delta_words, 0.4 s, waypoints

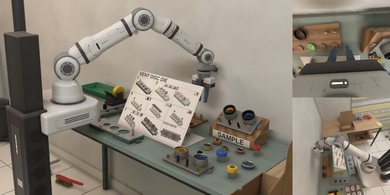R 295 600 1857, 0 100 0, 74 0 -67, 28. Base. Camera 740, 0 30 95, 100 -2 0

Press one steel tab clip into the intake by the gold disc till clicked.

R left 22 down 70 away 77 ccw 1 B500500500
